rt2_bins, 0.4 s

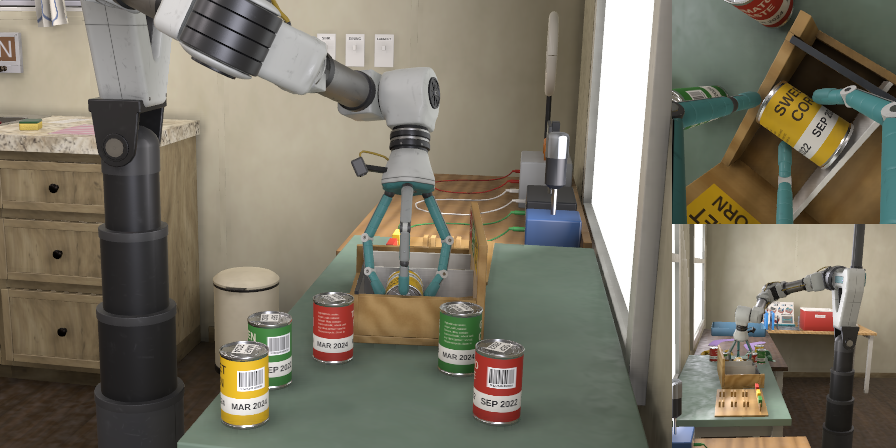R 510 -248 71, 2 -37 -93, -5 93 -37, 62, tips 0 -33 198, 34 21 199, -34 21 199. Base. Camera 615 -1497 441, -16 96 -21, 99 16 1

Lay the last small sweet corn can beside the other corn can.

0 119 127 146 128 128 129 148 128 123 128 130 129 128 127 128 128 128 128 128
